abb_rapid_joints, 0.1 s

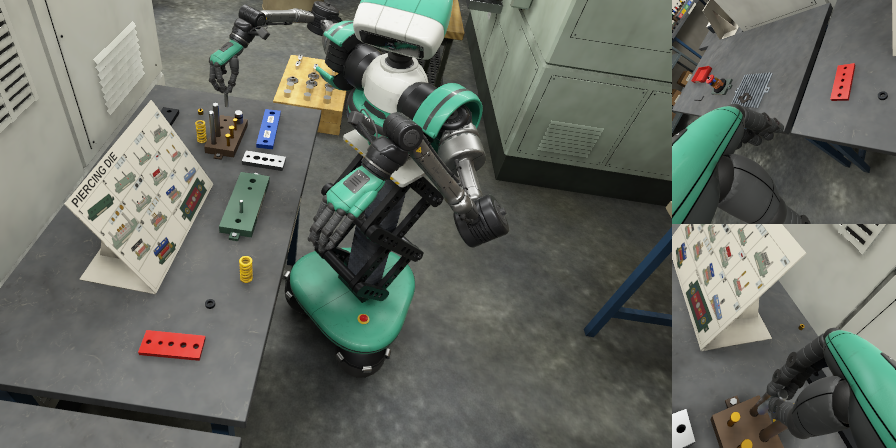R joints 106 121 -85 136 -87 61 -157, 348 -380 1076, 9 20 -98, 100 -5 8, 1, tips 15 38 124, 24 52 125, 5 57 125, -10 42 56, -22 42 51. L joints 69 59 -23 105 65 -104 25, 500 339 1189, 0 0 -100, -100 0 0, 96, tips 15 12 123, 21 -106 124, 4 -106 125, -13 -107 122, -28 -104 102. Torso joints 274. Base. Camera 964 806 1849, -50 -51 -70, -78 61 11
T_ROB_R: MoveAbsJ [106.0,121.4,-84.9,136.4,-87.1,60.7,-157.3], vmax, fine, tool0;
T_ROB_R: g_MoveTo 1.4;
T_ROB_R: Set_thumb [14.9,38.2,123.7];
T_ROB_R: Set_index [23.6,52.1,125.0];
T_ROB_R: Set_middle [5.5,57.2,125.2];
T_ROB_R: Set_ring [-10.4,42.0,56.0];
T_ROB_R: Set_little [-21.9,41.8,50.9];
T_ROB_L: MoveAbsJ [69.5,58.9,-22.6,104.7,65.0,-103.9,25.1], vmax, fine, tool0;
T_ROB_L: g_MoveTo 96.0;
T_ROB_L: Set_thumb [15.1,12.0,123.1];
T_ROB_L: Set_index [21.1,-105.7,124.2];
T_ROB_L: Set_middle [4.0,-106.2,125.3];
T_ROB_L: Set_ring [-12.5,-106.9,121.5];
T_ROB_L: Set_little [-28.1,-104.4,102.2];
Set_torso [274.2];
Set_base [0.0,0.0,0.0];

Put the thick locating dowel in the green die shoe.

T_ROB_R: MoveAbsJ [106.3,115.5,-87.4,138.8,-88.4,58.8,-155.6], vmax, fine, tool0;
T_ROB_R: g_MoveTo 0.0;
T_ROB_R: Set_thumb [15.9,48.5,120.1];
T_ROB_R: Set_index [22.8,47.3,123.3];
T_ROB_R: Set_middle [6.2,51.2,122.2];
T_ROB_R: Set_ring [-10.5,41.9,56.4];
T_ROB_R: Set_little [-21.1,41.0,51.5];
T_ROB_L: MoveAbsJ [69.8,58.8,-22.6,104.5,65.0,-104.1,25.1], vmax, fine, tool0;
Set_torso [273.1];
Set_base [0.0,-0.3,0.0];
